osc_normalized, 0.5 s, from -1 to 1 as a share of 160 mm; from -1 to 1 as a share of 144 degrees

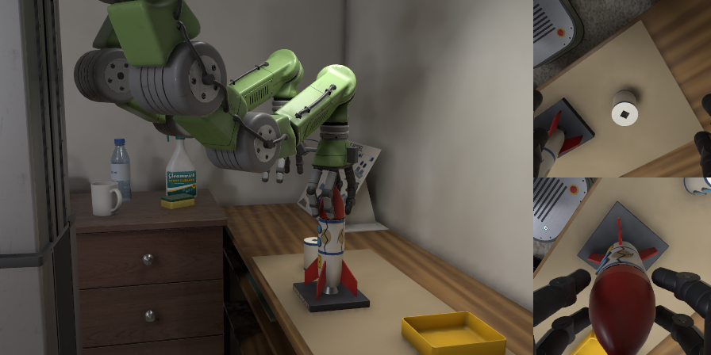R 450 156 987, 0 0 -100, 72 69 0, 50, tips 19 -33 146, 18 33 147, -18 33 147, -18 -33 146. L 390 381 1030, 0 -1 -100, 52 85 -1, 126, tips 18 74 147, 18 -74 147, -18 -74 147, -18 74 147. Base. Camera 130 -917 1248, 16 97 -17, 99 -16 0

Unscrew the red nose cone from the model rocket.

[0.000, 0.005, 0.003, -0.001, -0.002, 0.074, 0.62, 0.000, 0.054, 0.000, 0.000, -0.056, 0.000, 0.000, -0.060, 0.000, 0.000, 0.039, 0.003, 0.000, 0.000, 0.000, 0.000, 0.000, 0.000, -1.00, 0.000, 0.000, 0.000, 0.000, 0.000, 0.000, 0.000, 0.000, 0.000, 0.000, 0.000, 0.000, 0.000, 0.000, 0.000]
